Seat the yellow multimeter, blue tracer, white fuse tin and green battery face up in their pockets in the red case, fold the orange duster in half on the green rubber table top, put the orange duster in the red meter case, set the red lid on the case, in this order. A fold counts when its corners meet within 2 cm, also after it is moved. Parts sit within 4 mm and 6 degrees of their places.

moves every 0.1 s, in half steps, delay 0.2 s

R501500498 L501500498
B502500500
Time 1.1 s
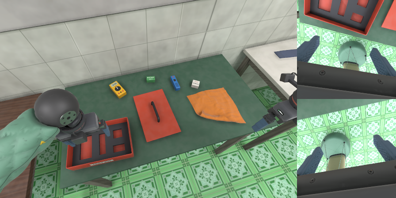C557 R600620301500600500596500529110e703533237 L446628293500600500596500529110e374593192

B507500499
B514500498
B521499497
B527499497
B532499496
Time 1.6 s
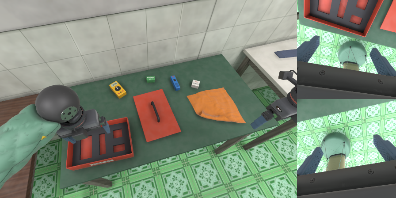C557 R599620306500600500596500528110e702533242 L445628299500600500596500528110e373593198

B535500495
B538499495
B539499495
B538499495
B536499495
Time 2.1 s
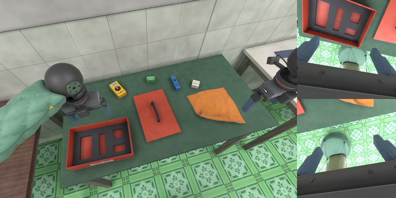C557 R597621323500600500596500527110e699533257 L443628319500600500596500527110e369593219

B533499496
B529500496
B522500497
L500498496 B516500498
B509500499
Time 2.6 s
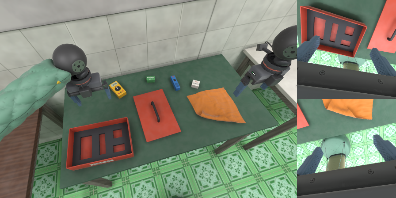C557 R596621338500600500597500525110e697533270 L442628336500600500597500525110e366593237

hold
hold
hold
hold
hold
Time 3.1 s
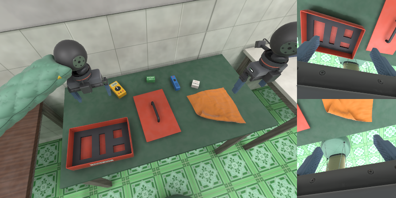C557 R595620340500600500597500525110e696533272 L441628338500600500597500525110e366593239

hold
hold
L503514515500496500500
L507532536500492500500
L510554559500488500500
L513566574500484500500
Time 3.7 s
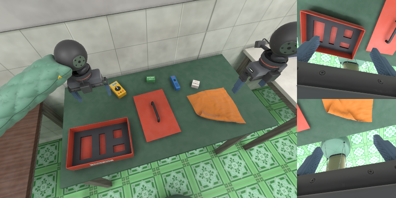C557 R595620340500600500597500525110e696533272 L442630340500600500596500527110e367594242

L515578585500480500500e534520573
L519582592502478501500
L516580592502478501500
L517582595502478501500
L516582592503480499500
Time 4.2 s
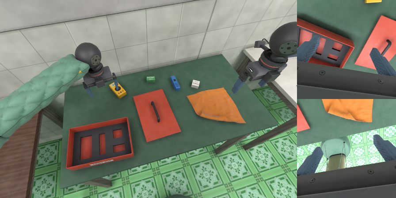C557 R595621340500600500597500525110e696533272 L445648361500600499591500542110e375600259

L518584593503480499500e551532576
L514576587502480501500
L513564577502482501500
L509552556502488501500
L506536538502492501500
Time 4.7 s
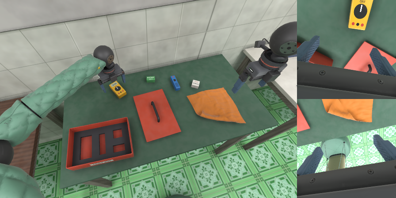C557 R595620340500600500597500525110e696533272 L449667383500600499583500556110e385606274

L502516517
L501504505503498499500
L500498500
hold
L497502501500500500474
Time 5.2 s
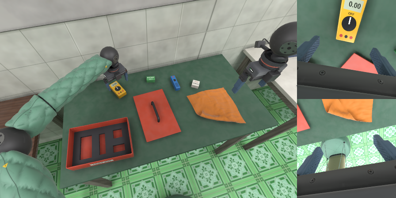C557 R595621340500600500597500525110e696533272 L450675392500600500579500562110e391610281

L491516508
L483534518
L476552525
L474562529
L481562521
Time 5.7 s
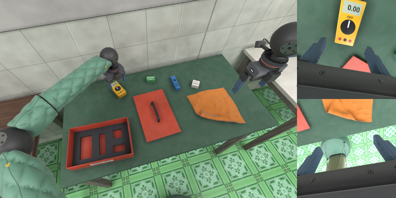C557 R596621340500600500597500525110e697533272 L448680395500600500579500562084e392613283

L491556511
L496548502
L498540499
L499524497
hold
